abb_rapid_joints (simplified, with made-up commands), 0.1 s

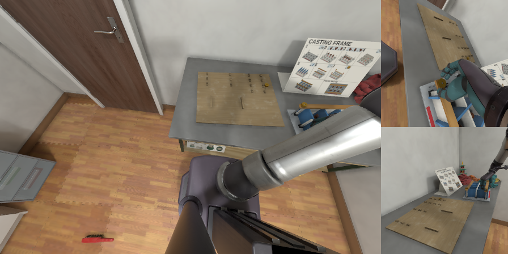R joints 58 41 -15 76 41 86 -132, 333 -407 122, 0 -2 -100, 65 76 -1, 33, tips 15 22 124, 24 71 125, 6 71 125, -10 41 66, -21 39 60. Torso joints 606. Base. Camera 3 160 671, 44 6 -90, 14 -99 0
MoveAbsJ [57.7,41.3,-15.0,76.1,41.0,86.1,-131.9], v10, fine, tool0;
g_MoveTo 33.4;
Set_thumb [14.9,22.2,124.0];
Set_index [24.2,70.6,125.2];
Set_middle [5.8,70.7,125.4];
Set_ring [-9.9,40.6,66.3];
Set_little [-21.1,39.0,59.5];
Set_torso [606.4];
Set_base [0.0,0.0,0.0];

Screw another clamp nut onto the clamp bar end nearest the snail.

MoveAbsJ [55.4,49.5,-11.7,61.9,25.4,102.9,-154.3], v600, fine, tool0;
g_MoveTo 24.9;
Set_thumb [14.9,26.2,124.0];
Set_index [24.2,66.6,125.2];
Set_middle [5.8,65.8,125.3];
Set_ring [-9.9,40.6,66.4];
Set_little [-21.4,39.6,58.8];
Set_base [-0.1,0.0,0.0];
